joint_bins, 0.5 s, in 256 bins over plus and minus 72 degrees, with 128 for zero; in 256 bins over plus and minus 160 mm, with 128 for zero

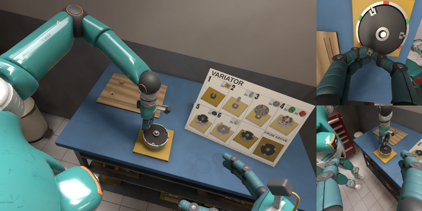R joints 63 52 -16 99 125 -90 50, 403 -97 330, -25 83 -50, 97 25 -5, 126, tips 0 -75 146, 12 74 147, -12 74 147. L joints 95 71 -91 115 -90 70 -64, 428 224 86, 7 0 -100, -62 -79 -4, 1, tips 0 12 145, 12 -10 147, -12 -3 144. Torso joints 480. Base. Camera 209 -135 687, 38 54 -75, 89 -44 14

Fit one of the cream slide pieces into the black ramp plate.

128 128 128 128 128 128 128 255 128 128 128 128 128 128 128 128 128 128 128 128 128 127 128 128 0 128 128 128 128 128 128 128 128 128 128 128 128 128
